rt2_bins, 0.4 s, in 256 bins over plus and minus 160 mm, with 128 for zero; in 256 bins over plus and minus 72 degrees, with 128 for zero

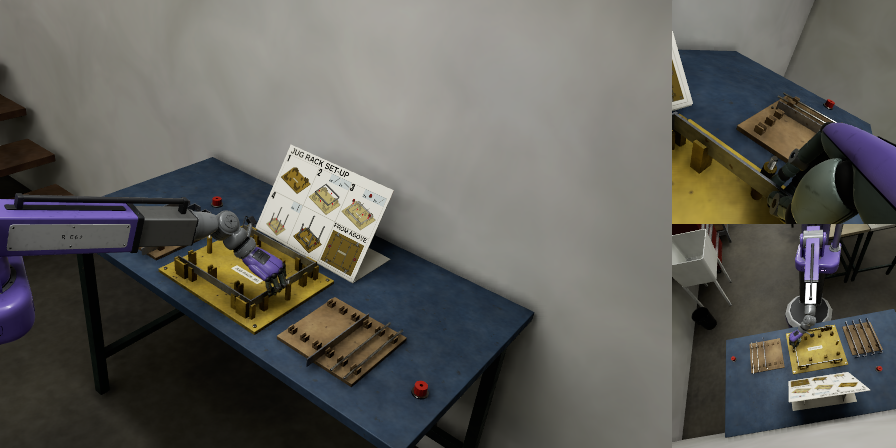R 760 -4 52, 30 4 -95, 50 -86 12, 0, tips 16 41 121, 22 58 122, 4 55 122, -12 53 119, -27 52 106. Base. Camera 113 -1299 1105, 46 73 -50, 87 -49 9

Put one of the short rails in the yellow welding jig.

0 128 128 128 128 128 128 234 128 123 128 127 133 129 128 132 128 128 133 128 128 132 129 128 128 128
